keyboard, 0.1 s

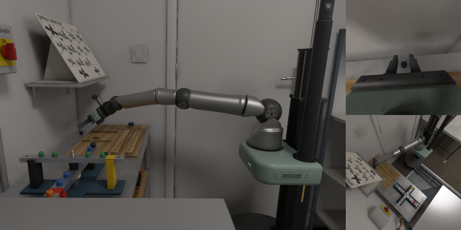R -475 346 1239, -85 53 -1, -1 1 100, 29. Base. Camera 403, 0 23 97, 100 -1 0

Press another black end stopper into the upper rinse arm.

> f7 s2
